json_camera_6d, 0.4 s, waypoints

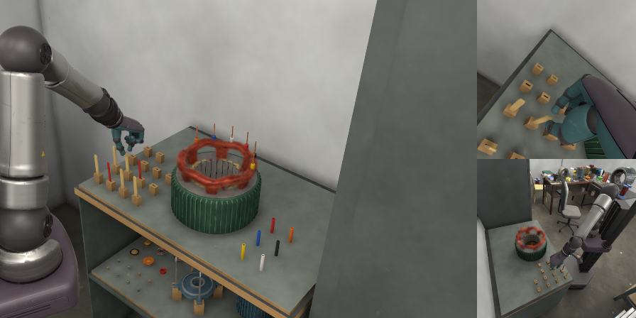R -336 -29 1544, -8 84 53, 59 -39 70, 4, tips 15 33 124, 16 60 125, 6 44 74, -10 40 66, -21 39 60. Base. Camera 951, 7 -84 -54
{"arm": {"position": [-0.336, -0.029, 1.544], "rotation": [-0.801, -0.372, 0.469, 0.593, -0.392, 0.703], "gripper": 0.004, "thumb": [0.015, 0.033, 0.124], "index": [0.016, 0.060, 0.125], "middle": [0.006, 0.044, 0.074], "ring": [-0.010, 0.040, 0.066], "little": [-0.021, 0.039, 0.060]}, "base": [0.000, 0.000, 0.000]}

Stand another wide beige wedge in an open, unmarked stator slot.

{"arm": {"position": [-0.336, -0.016, 1.553], "rotation": [-0.801, -0.372, 0.469, 0.593, -0.393, 0.702], "gripper": 0.000, "thumb": [0.015, 0.041, 0.125], "index": [0.016, 0.056, 0.126], "middle": [0.006, 0.043, 0.075], "ring": [-0.010, 0.040, 0.066], "little": [-0.021, 0.039, 0.060]}, "base": [0.000, 0.000, 0.000]}
